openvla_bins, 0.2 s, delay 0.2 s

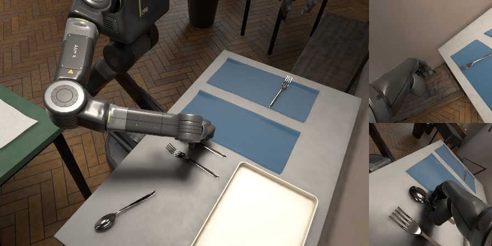R 36 64 954, -2 65 76, 41 -68 60, 0, tips 17 35 107, 19 54 109, 6 44 74, -10 40 66, -21 39 60. L 418 -424 1068, -2 66 75, -85 -41 34, 39, tips 15 -20 124, 21 -74 125, 4 -74 125, -12 -75 122, -27 -77 109. Base. Camera 767, 1 -66 -75

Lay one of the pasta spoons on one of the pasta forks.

128 123 121 128 128 128 0 129 132 127 129 124 126 128 128 126 128 128 125 129 128 126 128 128 128 128 128 128 105 128 128 128 128 128 128 128 128 128 128 128 128 128 128 128 128 128 128
